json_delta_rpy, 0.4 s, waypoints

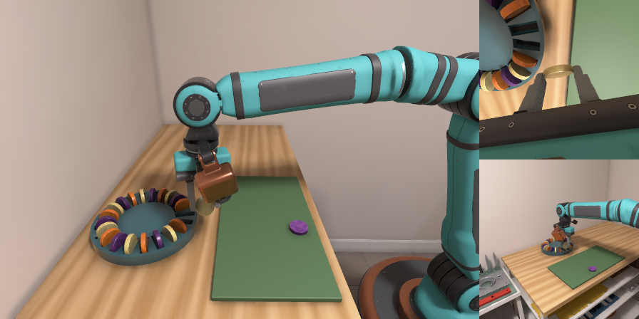R 805 24 101, -1 4 -100, -98 -21 0, 43. Base. Camera 757 516 455, -5 -89 -45, -100 5 1

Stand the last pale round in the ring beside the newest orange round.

{"arm": {"position": {"x": 47.2, "y": -36.9, "z": -2.4}, "rotation": {"roll": -26.5, "pitch": -5.4, "yaw": -1.9}, "grip": 0.35}}
